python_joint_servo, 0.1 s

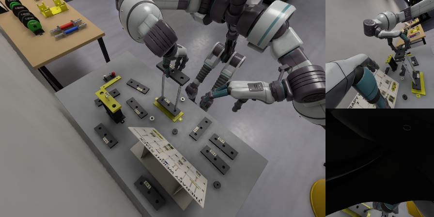R joints 127 26 -86 95 136 -107 -101, 569 -6 363, 2 1 -100, -100 0 -2, 50, tips 21 21 153, 30 91 155, 6 92 155. L joints 68 68 -13 124 98 -70 -6, 590 263 389, 19 -24 -95, -58 75 -31, 119, tips 21 14 152, 30 -130 154, 6 -130 154. Torso joints 435. Base. Camera 980 303 881, -38 -33 -87, -70 72 3
right.servo_j([2.225, 0.451, -1.492, 1.666, 2.369, -1.870, -1.768])
right.gripper.move(0.050)
right.move_thumb(0.021, 0.021, 0.153)
right.move_index(0.030, 0.091, 0.155)
right.move_middle(0.006, 0.092, 0.155)
left.servo_j([1.185, 1.179, -0.223, 2.167, 1.711, -1.214, -0.104])
left.gripper.move(0.119)
left.move_thumb(0.021, 0.014, 0.152)
left.move_index(0.030, -0.130, 0.154)
left.move_middle(0.006, -0.130, 0.154)
torso.move(0.435)
base.move(0.000, 0.000, 0.000)

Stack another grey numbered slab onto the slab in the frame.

right.servo_j([2.224, 0.447, -1.493, 1.651, 2.370, -1.878, -1.775])
right.gripper.move(0.035)
right.move_thumb(0.024, 0.058, 0.143)
right.move_index(0.030, 0.068, 0.149)
right.move_middle(0.006, 0.079, 0.151)
left.servo_j([1.192, 1.171, -0.233, 2.157, 1.707, -1.219, -0.107])
base.move(-0.007, 0.000, 0.000)
